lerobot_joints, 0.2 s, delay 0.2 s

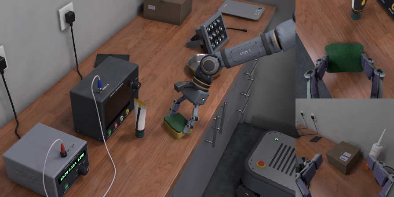R joints 24 20 83 79 -59 121, 675 -179 297, 65 71 -27, 74 -67 -1, 106. L joints -19 61 64 42 -40 59, 333 729 24, 20 46 -87, 91 -41 -1, 77. Torso joints 876. Camera -135 1635 910, 44 -66 -61, -83 -56 2
{"right_j1.pos": 23.6, "right_j2.pos": 19.9, "right_j3.pos": 82.6, "right_j4.pos": 78.8, "right_j5.pos": -59.3, "right_j6.pos": 121.3, "right_grip.pos": 100, "left_j1.pos": -18.9, "left_j2.pos": 60.6, "left_j3.pos": 63.6, "left_j4.pos": 41.9, "left_j5.pos": -40.2, "left_j6.pos": 59.0, "left_grip.pos": 73, "t1.pos": 875.8}

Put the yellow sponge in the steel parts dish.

{"right_j1.pos": 23.6, "right_j2.pos": 20.0, "right_j3.pos": 82.6, "right_j4.pos": 78.9, "right_j5.pos": -59.3, "right_j6.pos": 121.3, "right_grip.pos": 100, "left_j1.pos": -35.3, "left_j2.pos": 74.9, "left_j3.pos": 82.0, "left_j4.pos": 42.8, "left_j5.pos": -41.9, "left_j6.pos": 82.3, "left_grip.pos": 72, "t1.pos": 875.9}
